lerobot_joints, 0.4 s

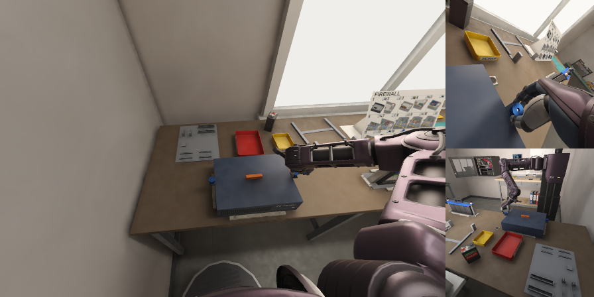R joints 98 66 -136 110 45 -75 134, 417 -394 100, 0 1 -100, 32 -95 -1, 18, tips 11 24 104, 20 54 105, 5 55 105, -8 34 52, -17 33 47. Torso joints 755. Base. Head -12 48. Camera 129 -20 655, 65 -14 -74, -21 -98 0
{"j1.pos": 97.5, "j2.pos": 65.7, "j3.pos": -136.4, "j4.pos": 110.3, "j5.pos": 44.7, "j6.pos": -74.8, "j7.pos": 134.4, "grip.pos": 22, "thumb_x.pos": 10.9, "thumb_y.pos": 23.7, "thumb_z.pos": 103.9, "index_x.pos": 20.0, "index_y.pos": 53.6, "index_z.pos": 104.6, "middle_x.pos": 4.8, "middle_y.pos": 54.7, "middle_z.pos": 105.2, "ring_x.pos": -7.9, "ring_y.pos": 33.9, "ring_z.pos": 52.0, "little_x.pos": -17.1, "little_y.pos": 32.7, "little_z.pos": 47.1, "t1.pos": 755.2, "forward.pos": 0.0, "left.pos": 0.0, "turn_left.pos": 0.0, "pan.pos": -12.1, "tilt.pos": 47.9}

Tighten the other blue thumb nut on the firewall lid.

{"j1.pos": 96.3, "j2.pos": 58.7, "j3.pos": -135.0, "j4.pos": 102.5, "j5.pos": 60.5, "j6.pos": -81.1, "j7.pos": 149.0, "grip.pos": 3, "thumb_x.pos": 15.8, "thumb_y.pos": 46.8, "thumb_z.pos": 95.8, "index_x.pos": 18.3, "index_y.pos": 43.5, "index_z.pos": 102.1, "middle_x.pos": 4.8, "middle_y.pos": 42.4, "middle_z.pos": 100.7, "ring_x.pos": -7.9, "ring_y.pos": 33.9, "ring_z.pos": 49.5, "little_x.pos": -17.1, "little_y.pos": 32.7, "little_z.pos": 44.8, "t1.pos": 757.3, "forward.pos": -0.1, "left.pos": 0.0, "turn_left.pos": 0.0, "pan.pos": -12.0, "tilt.pos": 48.0}
